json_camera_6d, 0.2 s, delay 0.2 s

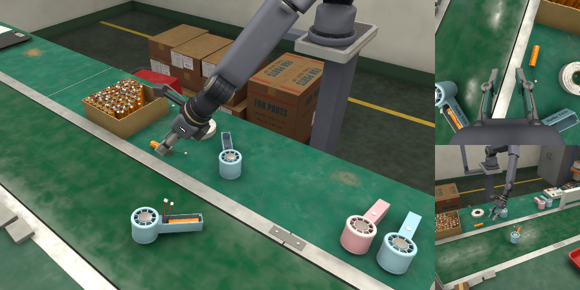R -127 -2 846, -58 49 65, 32 -60 73, 31. Camera 622, -2 -78 -62
{"arm": {"position": [-0.127, -0.002, 0.846], "rotation": [-0.751, -0.632, -0.192, 0.320, -0.602, 0.732], "gripper": 0.031}}

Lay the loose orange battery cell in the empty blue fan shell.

{"arm": {"position": [-0.129, -0.032, 0.904], "rotation": [-0.681, -0.732, -0.034, 0.542, -0.534, 0.649], "gripper": 0.031}}
